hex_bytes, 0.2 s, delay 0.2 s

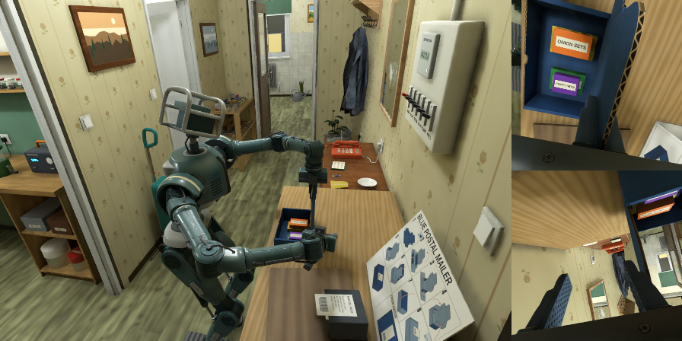R 205 695 852, 37 42 83, -91 0 41, 62. L 194 643 1034, 0 100 -2, 97 -1 -24, 2. Base. Camera 856, -3 44 90, 100 7 0

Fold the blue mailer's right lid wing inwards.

7F291986C7668167AD6F5800800800800800800FF9800800800
